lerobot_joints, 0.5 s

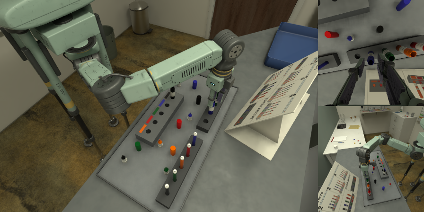R joints 21 108 -81 84 -73 100 -114, 729 221 117, 0 0 -100, 0 100 0, 32. Torso joints 574. Base. Camera 934 -261 707, -46 42 -78, 73 69 -5
{"j1.pos": 20.9, "j2.pos": 108.0, "j3.pos": -81.2, "j4.pos": 84.1, "j5.pos": -72.6, "j6.pos": 100.1, "j7.pos": -113.9, "grip.pos": 26, "t1.pos": 574.3, "forward.pos": 0.0, "left.pos": 0.0, "turn_left.pos": 0.0}

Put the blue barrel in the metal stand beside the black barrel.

{"j1.pos": 21.6, "j2.pos": 105.7, "j3.pos": -82.9, "j4.pos": 86.6, "j5.pos": -74.4, "j6.pos": 97.7, "j7.pos": -113.0, "grip.pos": 6, "t1.pos": 574.3, "forward.pos": -0.1, "left.pos": -0.1, "turn_left.pos": 0.0}
